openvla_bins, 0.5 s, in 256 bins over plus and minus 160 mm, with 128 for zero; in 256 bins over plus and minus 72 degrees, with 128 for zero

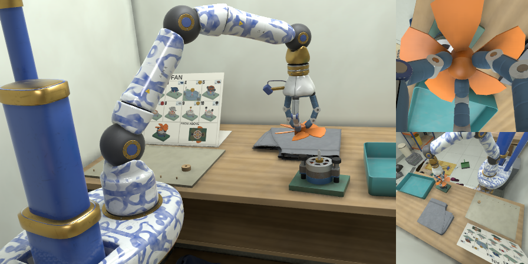R 297 -22 1247, 10 95 30, 44 -31 84, 26, tips 0 -21 146, 18 10 146, -18 10 146. Base. Camera 595, -10 -94 -32

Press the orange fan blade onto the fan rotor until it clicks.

164 148 109 128 126 127 20 128 128 128 128 128 128 128 128 128 128 128 128
